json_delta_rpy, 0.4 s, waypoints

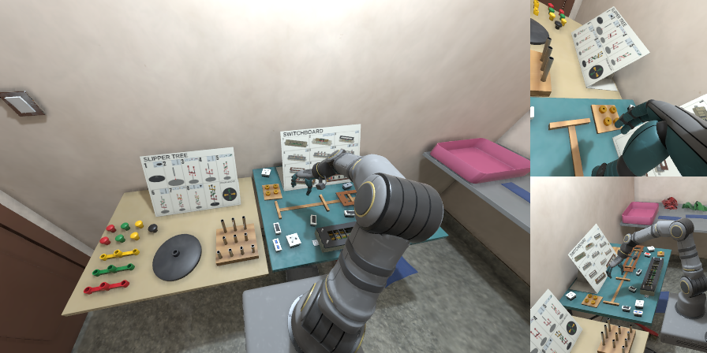R 479 -86 151, -4 4 -100, 80 59 -1, 57, tips 13 5 105, 17 74 105, 3 74 106. Base. Head -10 44. Camera 20 144 694, 71 -12 -69, -17 -98 0

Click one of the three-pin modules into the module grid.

{"arm": {"position": {"x": 107.5, "y": 104.5, "z": 16.9}, "rotation": {"roll": 1.9, "pitch": 1.0, "yaw": -31.2}, "thumb": {"thumb_x": 0.0, "thumb_y": -0.1, "thumb_z": 0.0}, "index": {"index_x": 0.0, "index_y": 0.2, "index_z": 0.0}, "middle": {"middle_x": 0.0, "middle_y": 0.2, "middle_z": 0.0}}, "base": {"forward": 0.0, "left": 0.2, "turn_left": 0.0}}
